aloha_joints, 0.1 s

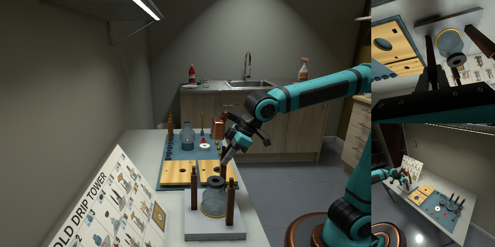R joints -22 -12 113 -6 49 12, 609 197 175, 49 11 -87, -21 98 0, 19. Camera 586 912 562, 20 -92 -33, -98 -21 -2
[-0.377, -0.206, 1.970, -0.109, 0.859, 0.214, 0.17]

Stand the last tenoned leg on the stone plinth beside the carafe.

[-0.377, -0.200, 1.969, -0.106, 0.868, 0.222, 0.10]
